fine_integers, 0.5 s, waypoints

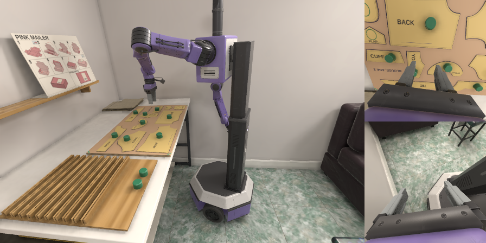R -79 -293 466, -65 14 -75, -1 98 19, 94. L 442 206 938, 1 0 -100, -19 98 0, 48. Base. Camera -274 1137 1286, 43 -81 -41, -89 -44 -7
-7866,-29308,46609,1048,-24282,-2306,9400,44162,20636,93826,-3038,31208,-55,4791,0,0,0

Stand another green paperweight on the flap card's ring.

-7849,-29314,46601,1047,-24290,-2305,9400,33282,40039,93822,-1561,31378,-6,4791,-5,-3,3
